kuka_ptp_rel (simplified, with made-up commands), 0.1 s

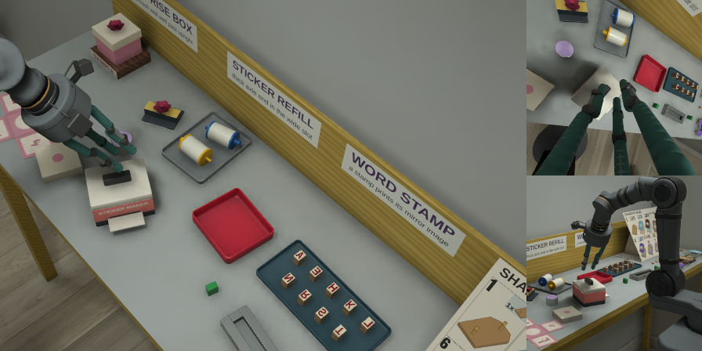R joints -4 1 -4 117 -34 49 119, 592 -43 971, 44 -22 -87, 78 -38 49, 32. Torso joints 622. Base. Camera 246 -732 1884, 45 41 -79, 73 -69 5

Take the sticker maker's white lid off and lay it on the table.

PTP_REL {A1 -0.17, A2 0.18, A3 0.04, A4 0.78, A5 -0.06, A6 -0.91, A7 0.69}
